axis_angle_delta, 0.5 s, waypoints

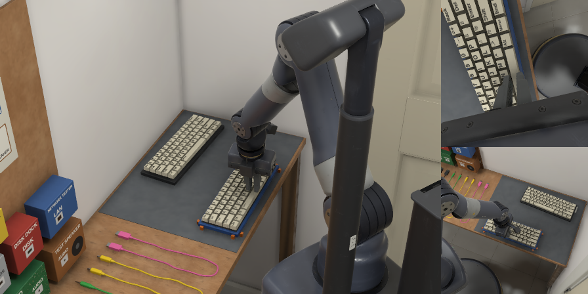R 441 -7 53, 8 -11 -99, -80 -60 0, 10. Base. Camera -745 835 1252, 68 -43 -59, -54 -84 -2

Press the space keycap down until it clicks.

position: -0.7 2.2 6.0; rotation: 0.00 0.00 1.00 43.4; gripper: 7.7
base: 0.0 0.0 0.0
